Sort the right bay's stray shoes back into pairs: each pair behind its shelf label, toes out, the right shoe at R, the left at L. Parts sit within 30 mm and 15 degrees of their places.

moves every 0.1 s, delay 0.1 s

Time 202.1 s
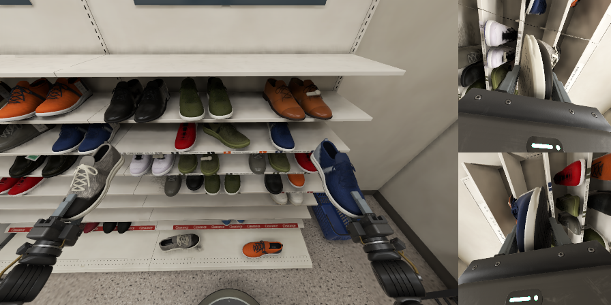C542 R605612324497490599500599510055e653590229 L375612320498491600500400491055e346574225 E500542

hold
R499498511 L501498510
R499499523 L501499522
R499499535 L501499535
R499501541 L501501542
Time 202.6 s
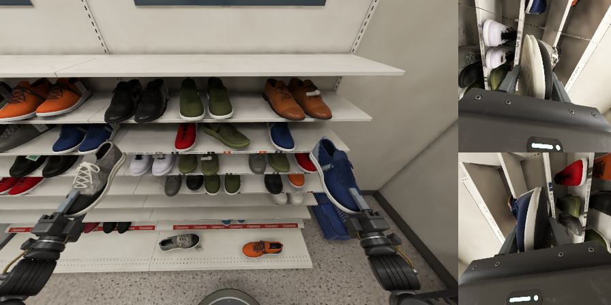C541 R605612328498490599499599510055e652592232 L375612325498490599500400490055e346576226 E500542

R499501544 L500501544
R499502543 L500501542
R499504545 L499503544
R500505549 L499505547
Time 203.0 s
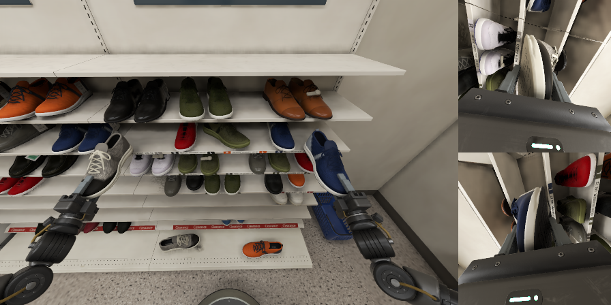C542 R604614345497490599499599510055e649598239 L375613342498490600500400490055e349585230 E500542

R500505554 L499505552
R499503557 L499504555
R499501557e483511539 L499502557
R499499556e482508540 L499500555
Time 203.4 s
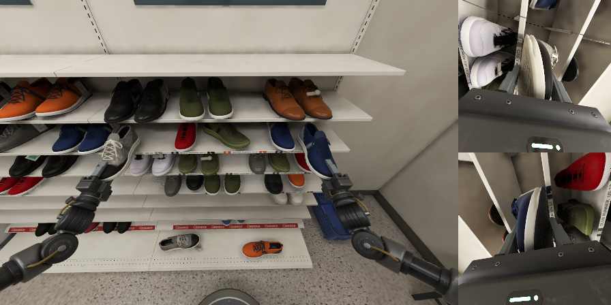C542 R604616367497490599499599510055e642605252 L375616363498490600500400490055e355598241 E500542

R499499551e481507536 L500498550
R499499544e481507531 L500498543
R500499533e484505524 L500499532
R500499524500500499540e488503517 L499499523500499500540
